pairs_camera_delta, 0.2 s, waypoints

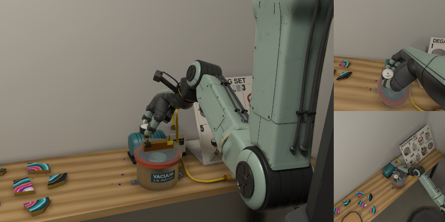R -54 48 968, -51 81 28, -8 -37 92, 35, tips 20 28 149, 31 82 150, 9 82 150, -13 51 67. Camera 578, 3 -93 -36

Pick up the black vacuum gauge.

position x=+2 y=+4 z=+1 rotation rx=-0.1 ry=+0.1 rz=-0.2 grip=-15 thumb thumb_x=+3 thumb_y=+38 thumb_z=-12 index index_x=-3 index_y=-20 index_z=-6 middle middle_x=-1 middle_y=-18 middle_z=-7 ring ring_x=+0 ring_y=-1 ring_z=+1
